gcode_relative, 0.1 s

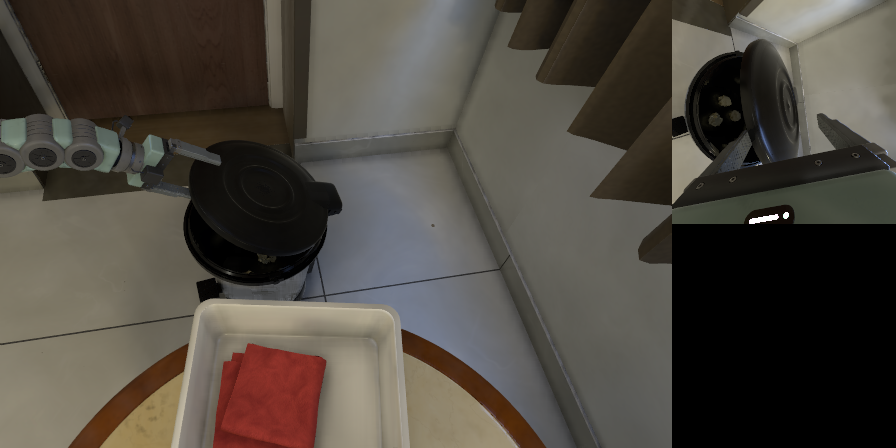R 578 58 580, 78 -11 -62, 61 -8 79, 110. Base. Camera 481 -679 1452, 30 48 -83, 89 -44 7

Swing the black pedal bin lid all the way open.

G91 G1 X12.6 Y-1.0 Z14.7 A-0.1 B-0.8 C0.0 S100.0
